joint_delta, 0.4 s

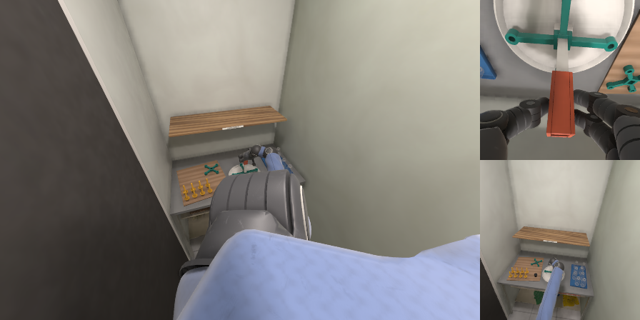R joints -19 27 76 91 -53 -50 -38, 254 -1087 977, 38 -57 -73, 84 54 2, 25, tips 0 -24 176, 15 24 177, -15 24 178. Torso joints 931. Base. Head -77 38. Camera 70 -95 1759, 18 -76 -62, -97 -23 0

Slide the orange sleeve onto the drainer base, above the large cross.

R490481464464584548439485t500520492i500485495m500484494 B500500500 E500500
